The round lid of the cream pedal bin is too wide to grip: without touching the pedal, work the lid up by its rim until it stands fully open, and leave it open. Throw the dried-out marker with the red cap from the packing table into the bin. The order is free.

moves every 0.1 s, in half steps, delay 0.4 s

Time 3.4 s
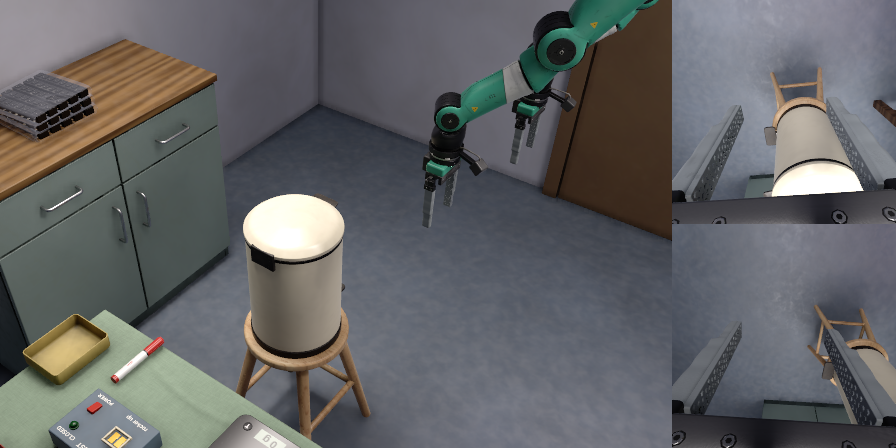C539 R619742618500600500442500419080e662637622 L562742557500600500442500419080e604637551

hold
B502503499
B506511498
B513522496
B520533494
B526542491
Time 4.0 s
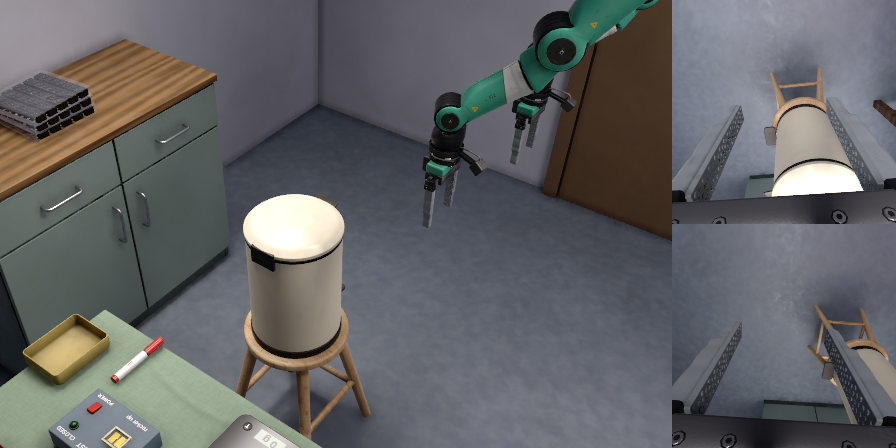C539 R619742618500600500442500419080e662637622 L562742557500600500442500419080e604637551

B530550490
B534556488
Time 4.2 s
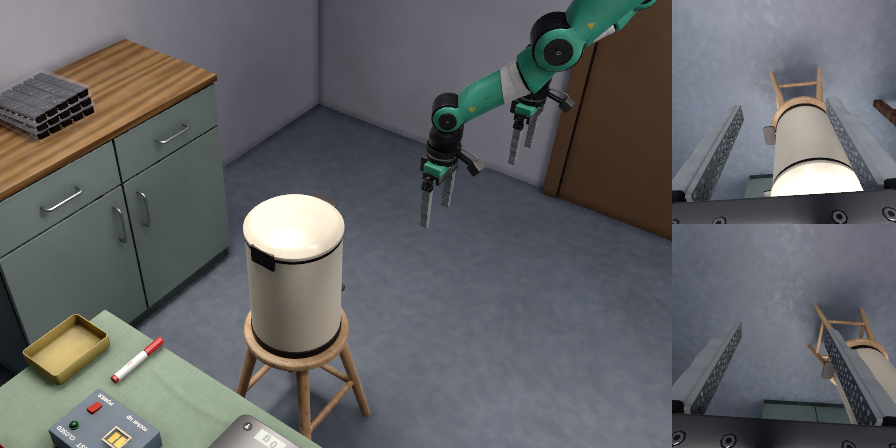C539 R615742617500600500441500419080e658637620 L558742556500600500441500419080e600637550

B536560488
B537560488
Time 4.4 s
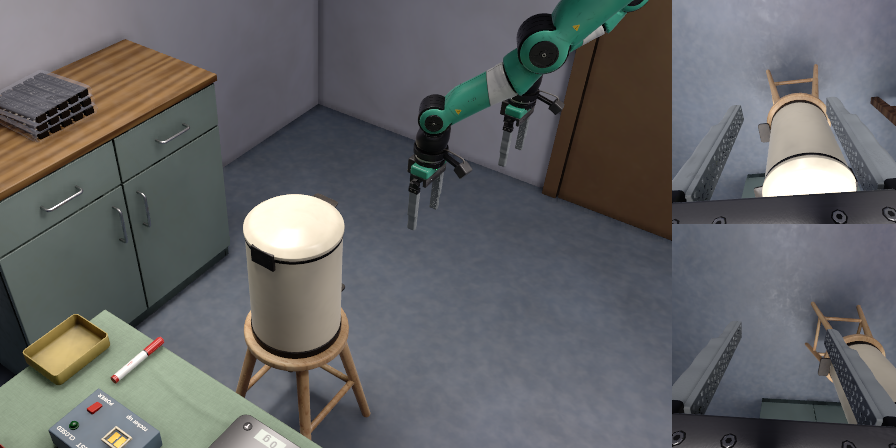C539 R607742614500600500440500420080e650637617 L549742554500600500440500420080e591637547

B535559488
B533555489
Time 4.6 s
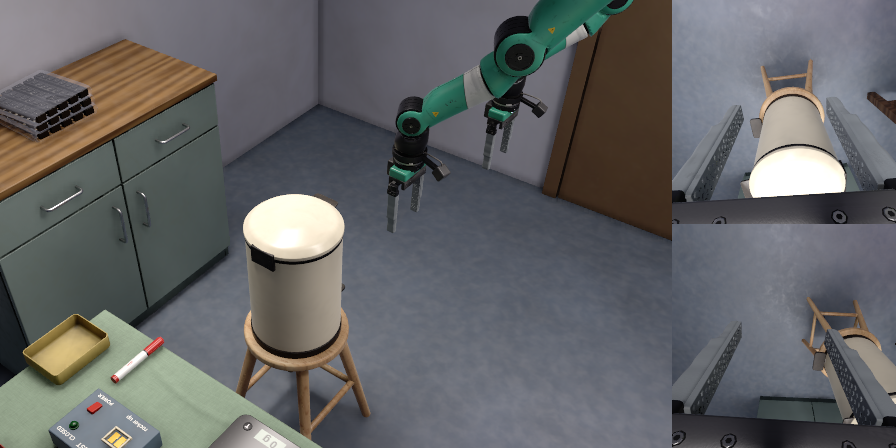C539 R596742610500600500439500421080e639637612 L536742551500600500439500421080e579637543

B529549490
B525541492
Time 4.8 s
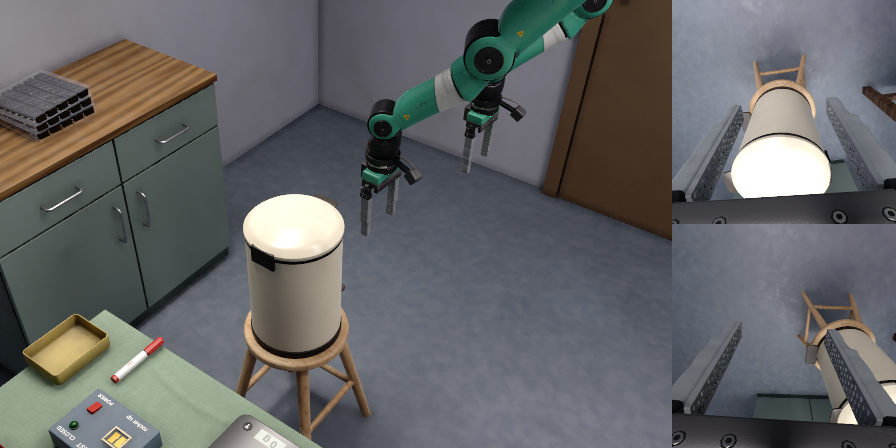C539 R583742605500600500438500422080e626637607 L522742548500600500438500422080e565637539

B519532493
B513521496
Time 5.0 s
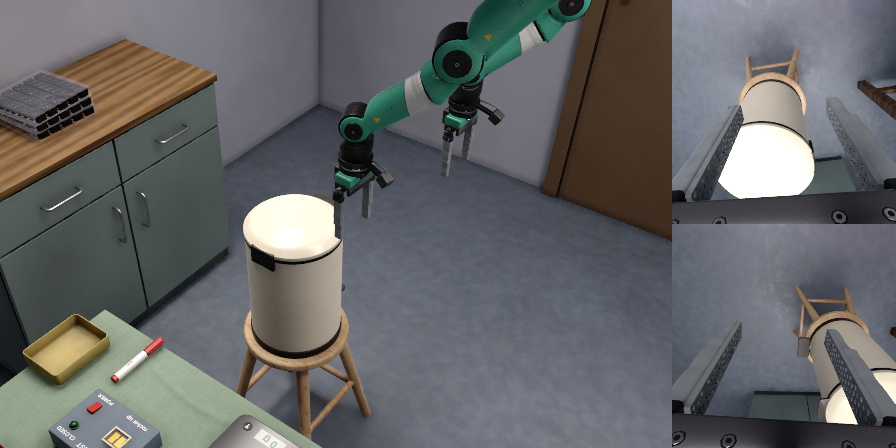C539 R571742602500600500436500423080e614637603 L510742545500600500437500423080e552637536

B506510498
hold
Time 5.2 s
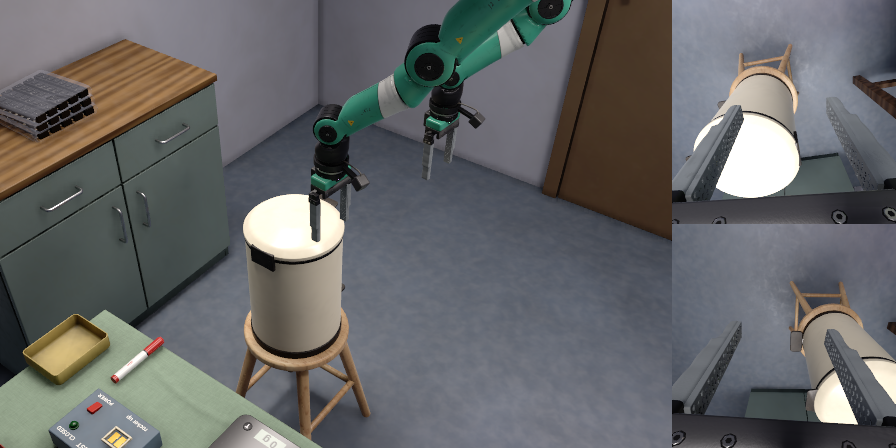C539 R561742599500600500436500424080e605637599 L500742543500600500436500423080e542637533

hold
hold
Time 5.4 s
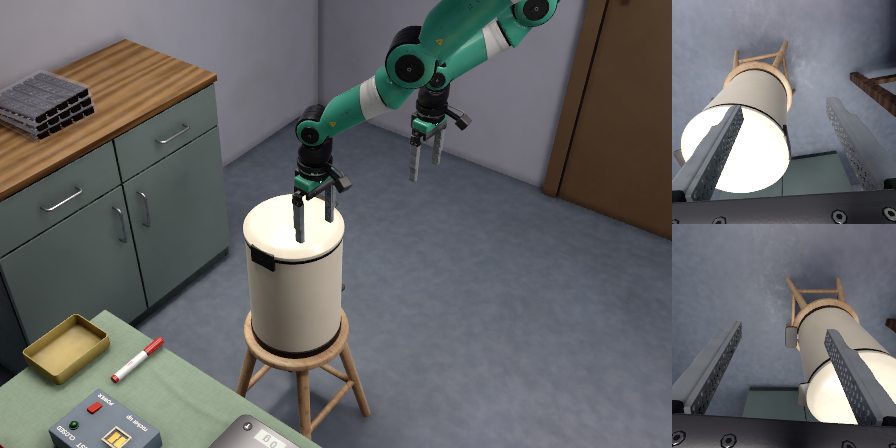C539 R556742597500600500435500424080e600637597 L494742542500600500435500424080e536637532

hold
hold
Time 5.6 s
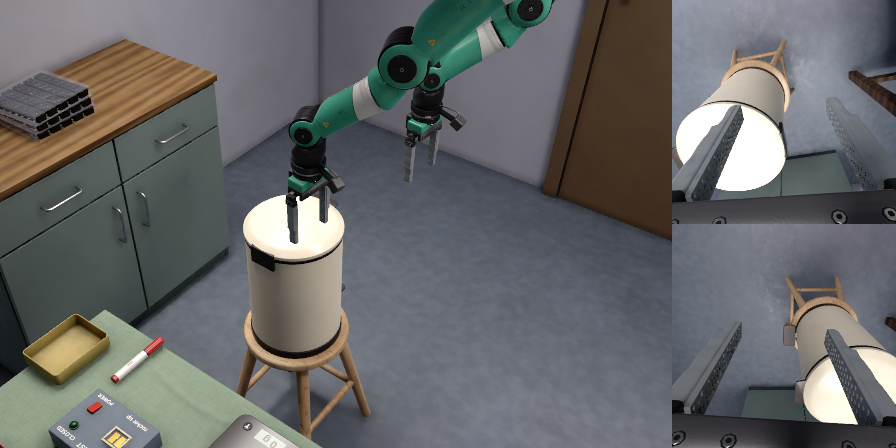C539 R556742597500600500435500424080e599637597 L493742542500600500435500424080e535637532

R461484523502490513460 L501512510511492504470
R421468546504482525460 L501524517522484511500
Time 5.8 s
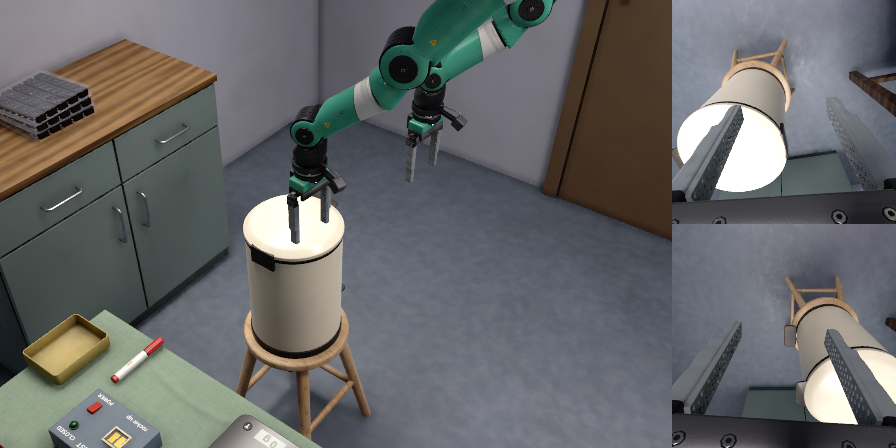C539 R556742597500600500435500424080e599637597 L494742542500600500435500424080e536637532

R391452570506474536460 L500530523529476515500
R390448576508474537460 L497528521529474517500
R395446579511474539460 L490522520528474519500
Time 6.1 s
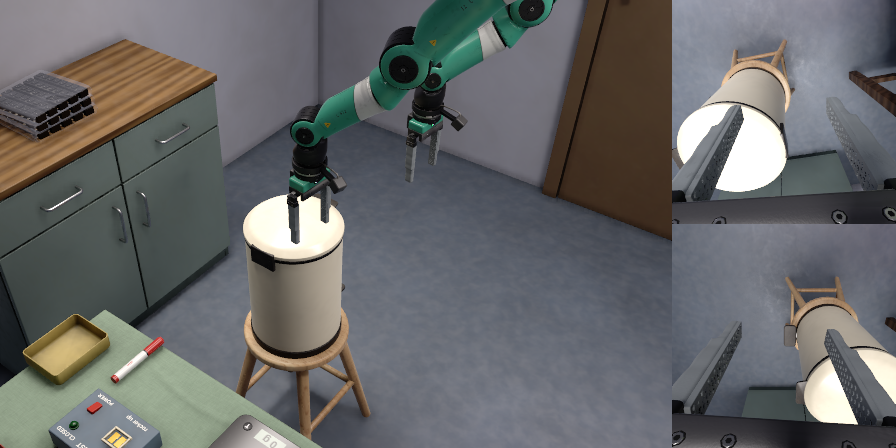C539 R555741598499600500436499423080e599637598 L493742542500600501436501424080e536638532

R401446581513474540460 L486518515525472520500
R410448577513474540465 L482514510523472520500
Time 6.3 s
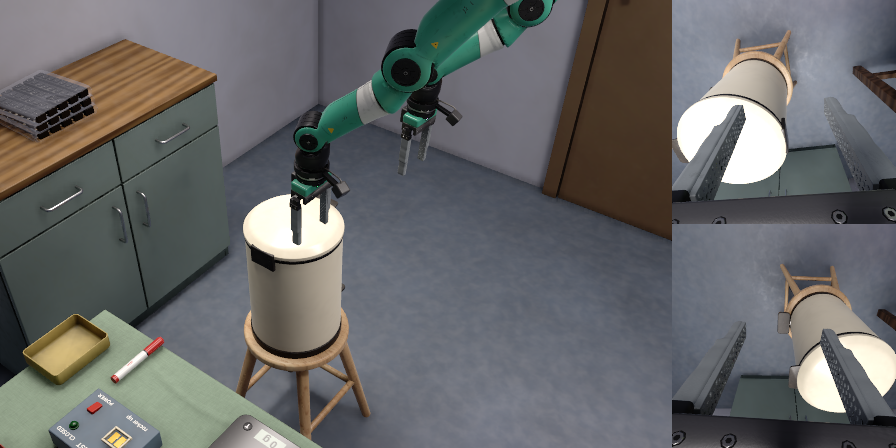C539 R546737603489599501442494419057e600638600 L494745544496599509441505420062e538639530

R417448574513474540500 L479510504522470522500
R425450563513474540500 L476506497519470523500
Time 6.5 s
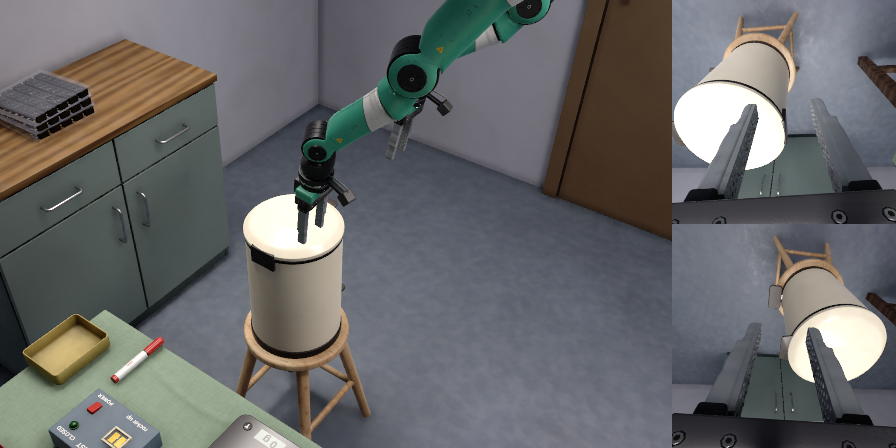C539 R537733610478598502449490415034e600637603 L493747546489598517447509416050e540641528

R432452555513476540500 L473502491518468525500
R441456544514476539500 L469498486513468524500
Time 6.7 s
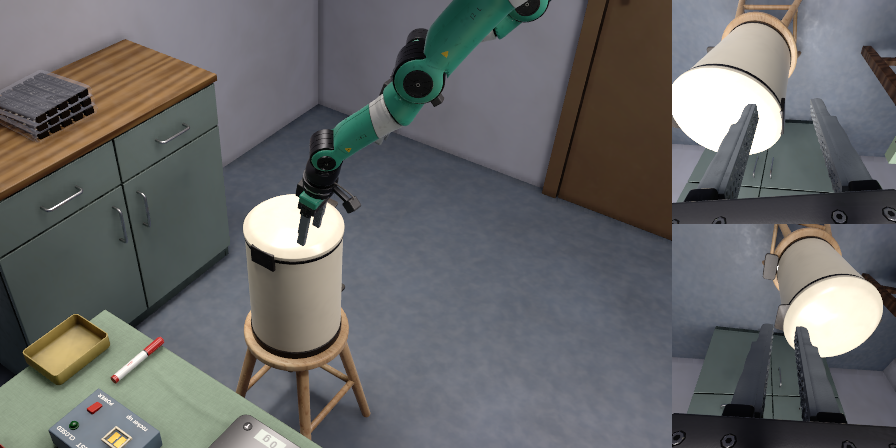C539 R529728617466594504457488410006e600638605 L492748547482596522453512412050e542642527

R445456537516476540500 L468494479512466523500
R451456527518478541500 L467490473509466524500
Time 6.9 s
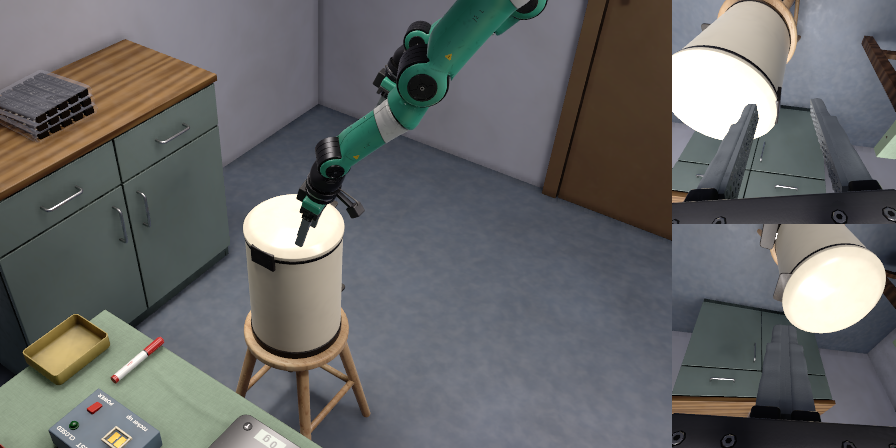C539 R522724622455589504466487407000e601638608 L490749547474593526460514409050e544643526

R455456520518480541500 L467488466508466526500
R461456514520482540500 L468486460505466526500
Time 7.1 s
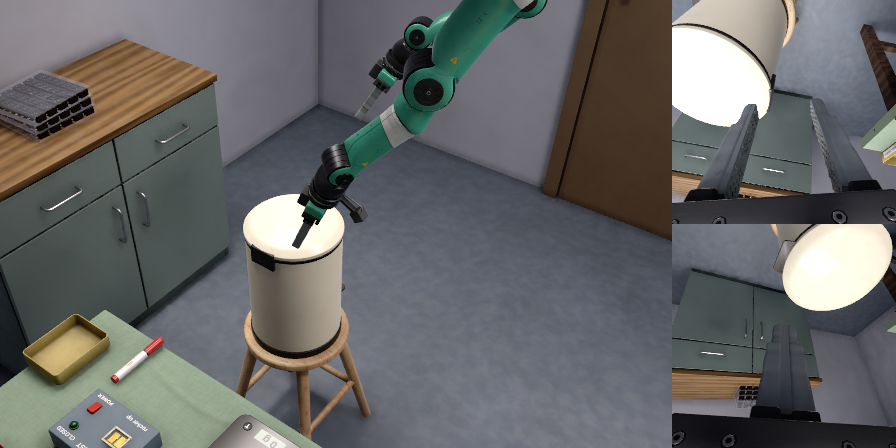C539 R517720627445584504474487404000e601638610 L487749546465589528468516407050e546644525

R468456511521484538500 L470484457503466523500
R480470507517490526500 L480488467500476516500
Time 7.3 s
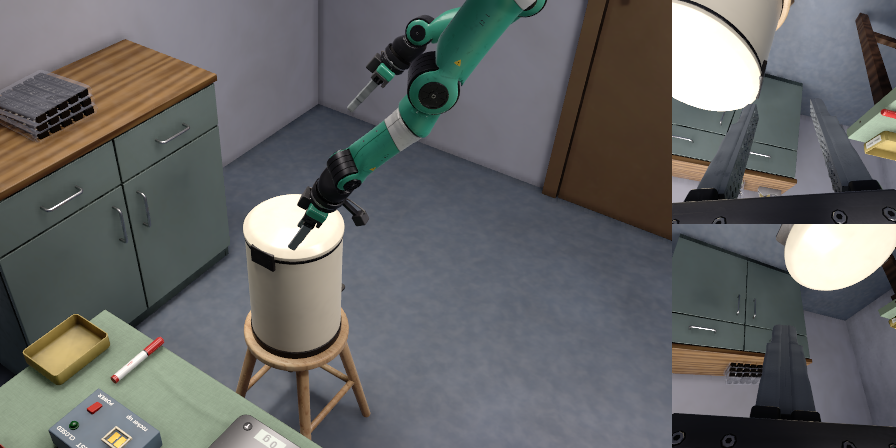C539 R512716629436576503482489402000e602638611 L485748544456586526476517404050e548646524

R491484504
R497494501504498505500
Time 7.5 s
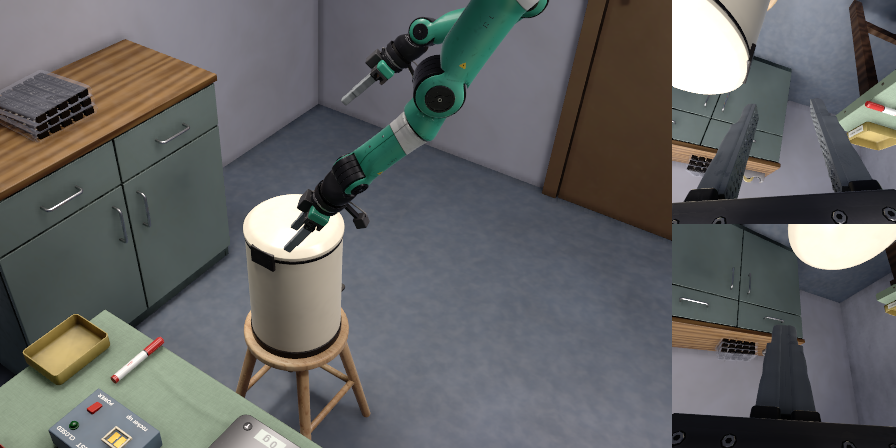C539 R509713631427568503489492401000e604639612 L482747541447582523485518403050e550647524

hold
hold
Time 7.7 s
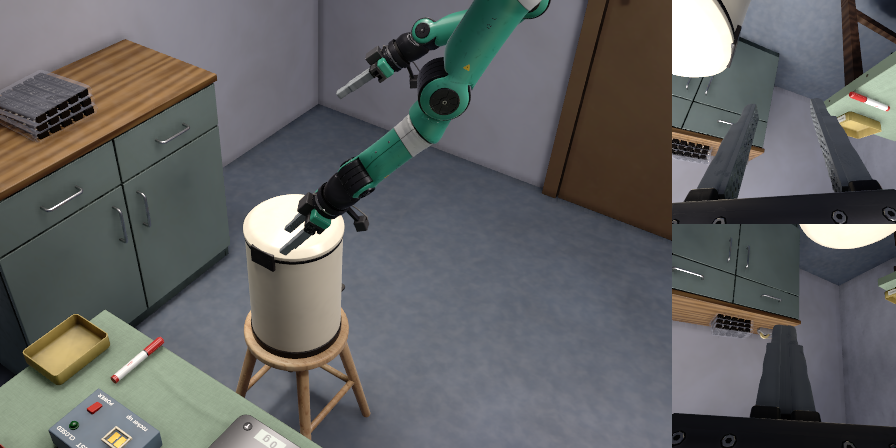C539 R507709631420560504493498400000e605640612 L480746537441579518493517402050e552647523

L500500500
hold
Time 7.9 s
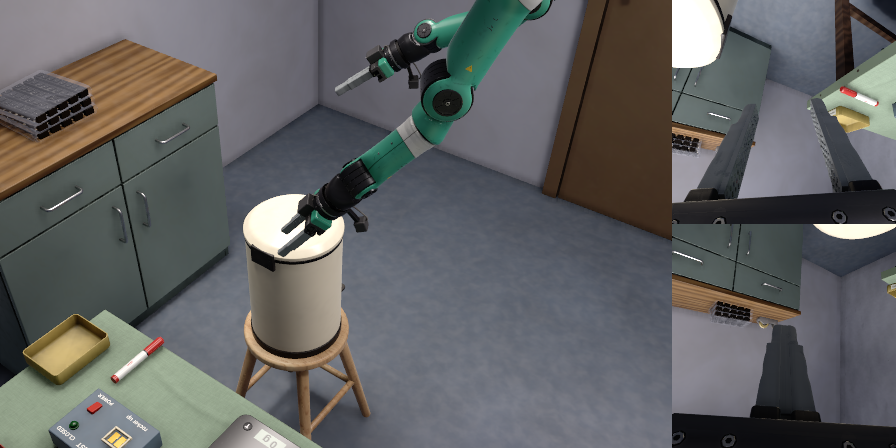C539 R506709632419559505493499400000e605640612 L479745537440578517494517402050e552648523

R500504500 L500504500e500504500
R500510500e500510500 L500510500e500510500
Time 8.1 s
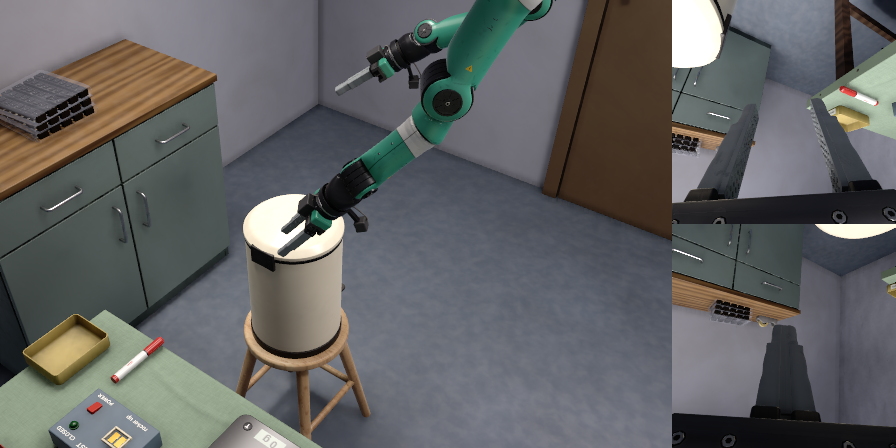C539 R506709631419559505494499400000e605640612 L479745537440578517494517402050e552648523

R500520500e500518500 L500520500e500520500
R500528500e500528500 L500528500e500530500
R500538500e500538500 L500538500e500538500
R499546502e497544501 L500546500e497546501
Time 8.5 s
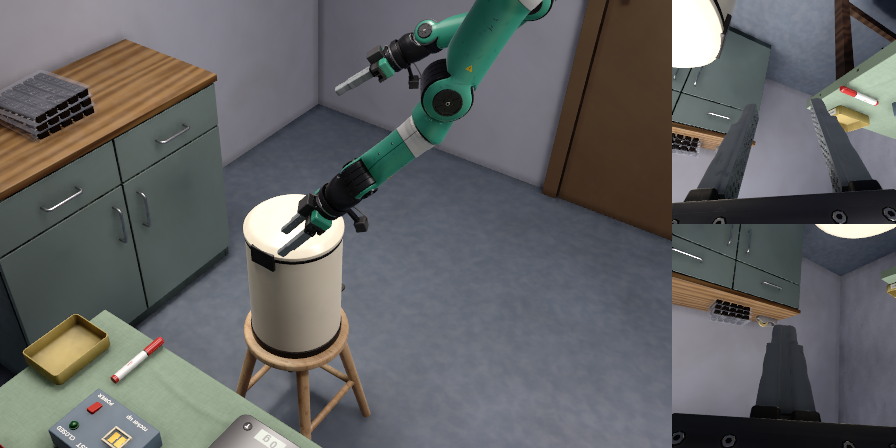C539 R506709631419559505494499400000e605641612 L479746537439578517494517402050e552648523

R499554502e495546501 L500556500e490546501
R499562502e489546503 L500564500e483546501
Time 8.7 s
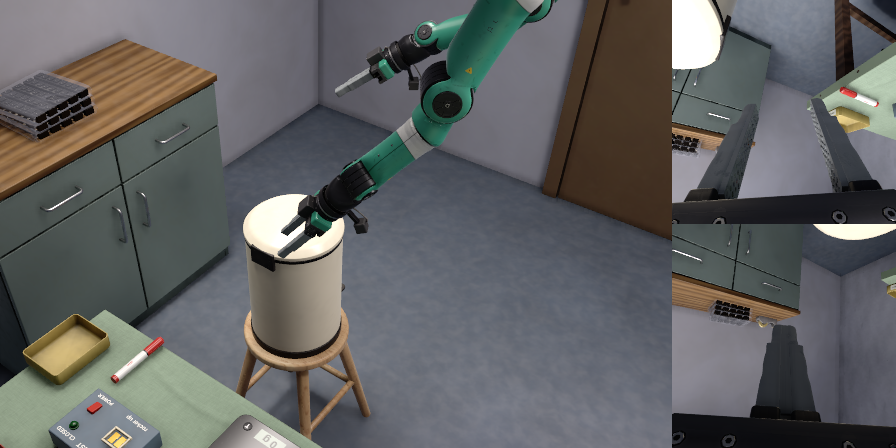C539 R506711631419559505494499400000e605643612 L479747537440578517494517402050e552650523

R500566500e486546503 L498568499e480548502
R500566500e492550502 L500566500e486550501
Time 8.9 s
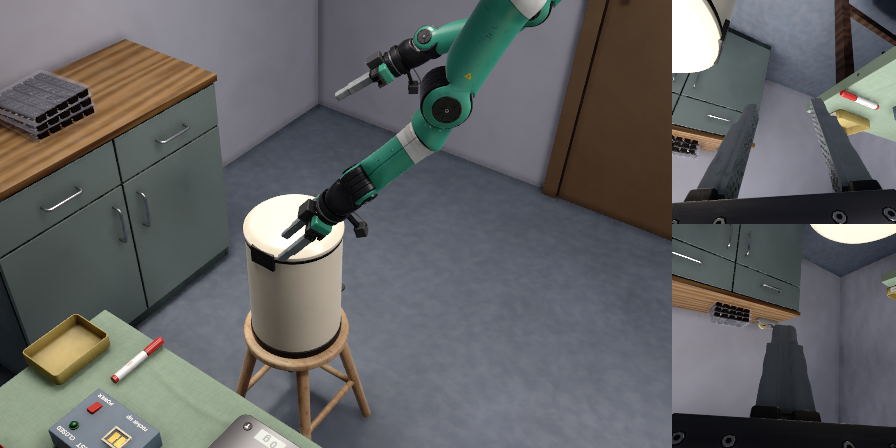C539 R506714631419559505494499400000e605646612 L479751537440578517494517402050e552654523

R500562500e495554501 L497564501502500501500e490552501
R500560500e496554500 L497564501e495554501
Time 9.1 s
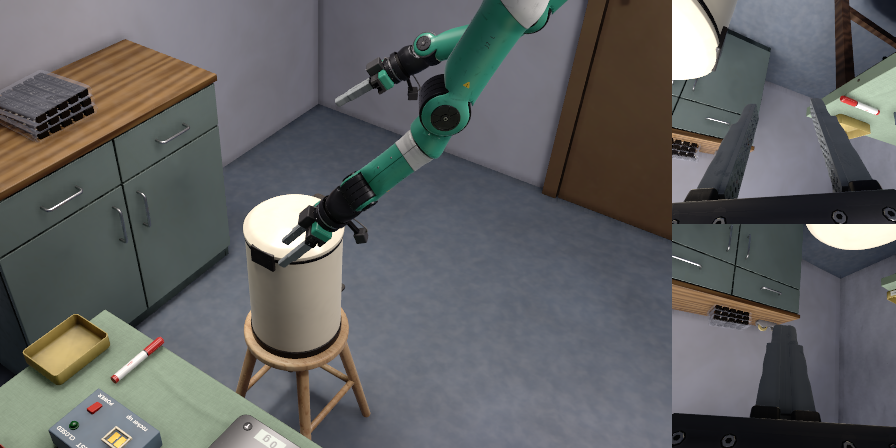C539 R506719631419559505494499400000e605650612 L479755537440578517494517402050e551658523

R500558500e498556499 L498562499e497556501
R500558500e501558498 L498560499e500558500
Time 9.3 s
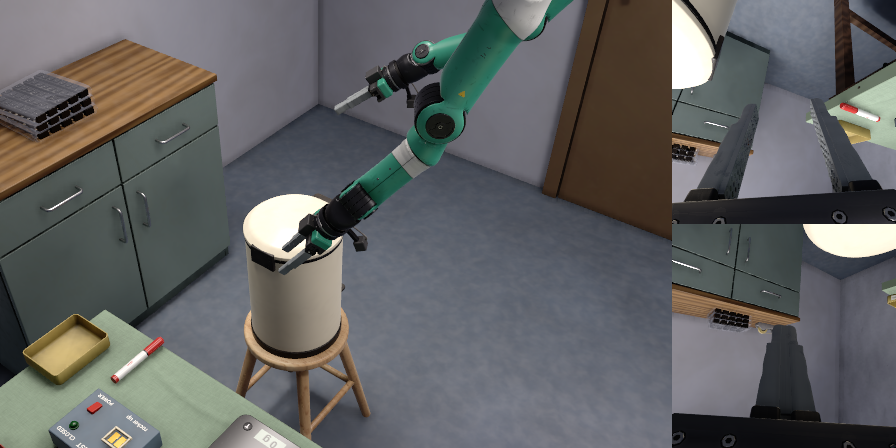C539 R506725631419559505494499400000e604655612 L479761537440578517494517402050e549662524

R500558500e497556501 L498562499e500556500
R500560500e497554501 L497564501e499556502
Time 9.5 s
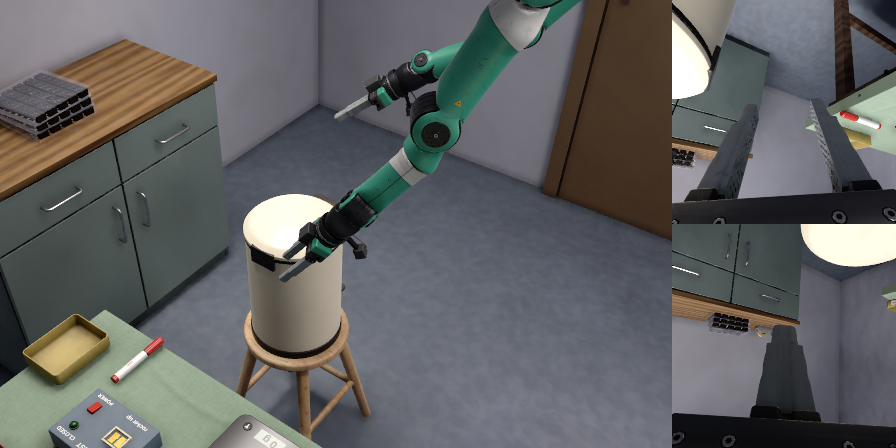C539 R506730631419559505494499400000e604660612 L479766537440578517494517402050e549667524

R500560500e497554501 L497564501e497556501
R500556500e501558498 L497560501e502558501
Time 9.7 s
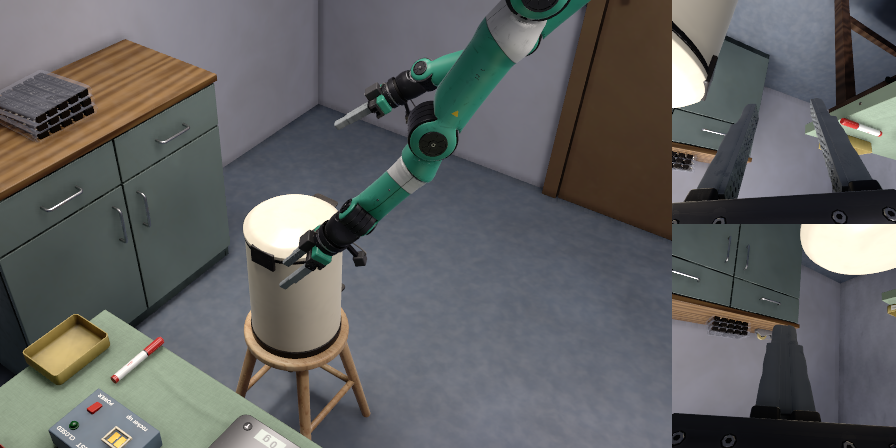C539 R506735631419559505494499400000e604665612 L479771537440578517494517402050e548672524

R500556500e503558499 L497560501e504558500
R500558500e501558498 L498560499e504560500
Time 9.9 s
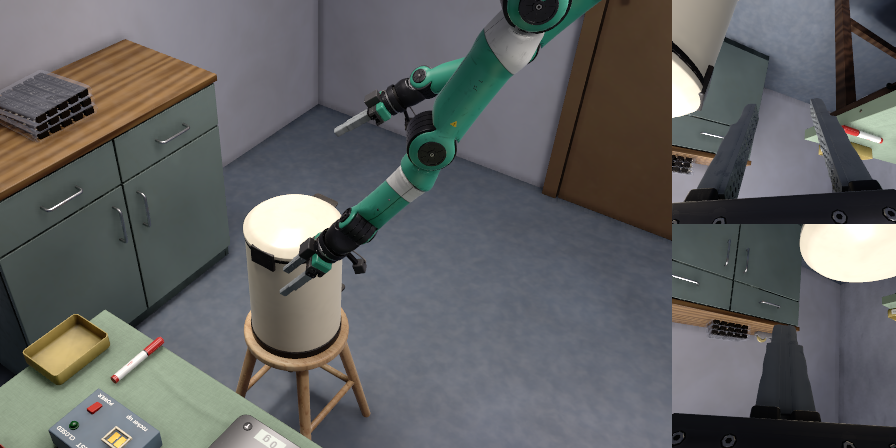C539 R506740631419559504494499400000e603669612 L479776537440578517494517402050e548677524

R500560500e498556499 L500562500e503558499
R500560500e498556499 L500562500e502558501
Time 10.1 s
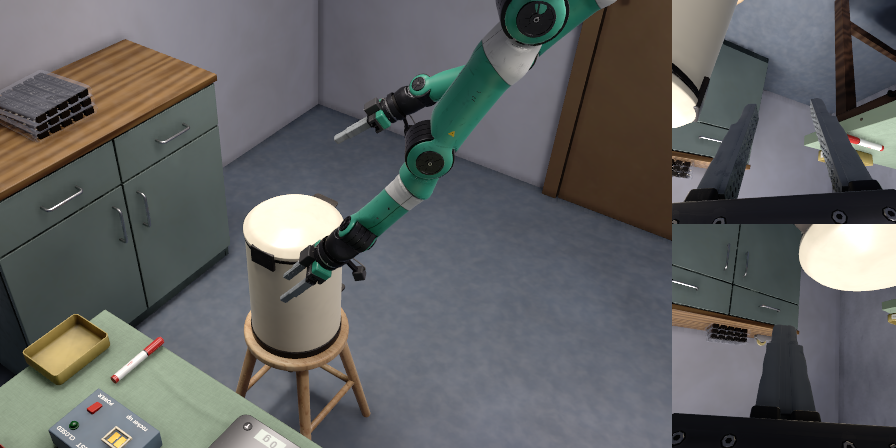C539 R506745631419559505494499400000e603674612 L479781537440578517494517402050e548681524

R500560500e498556499 L500562500e502558501
R500558500e500556500 L497562501e502558501
